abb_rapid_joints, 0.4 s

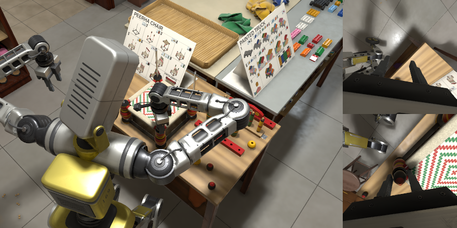R joints 102 39 -101 127 96 -82 -39, 327 -112 871, 0 1 -100, 82 57 0, 40. L joints 130 83 -117 115 -80 99 -55, 349 379 942, 0 0 -100, 100 5 0, 54. Torso joints 318. Base. Camera -367 -395 1899, 59 20 -78, 32 -95 0
T_ROB_R: MoveAbsJ [102.0,39.4,-100.9,126.9,95.6,-81.6,-38.9], vmax, fine, tool0;
T_ROB_R: g_MoveTo 39.8;
T_ROB_L: MoveAbsJ [129.7,82.6,-116.8,115.4,-80.1,99.2,-54.5], vmax, fine, tool0;
T_ROB_L: g_MoveTo 54.1;
Set_torso [318.1];
Set_base [0.0,0.0,0.0];

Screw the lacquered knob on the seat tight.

T_ROB_R: MoveAbsJ [100.9,39.6,-99.6,127.0,95.0,-82.5,-90.7], vmax, fine, tool0;
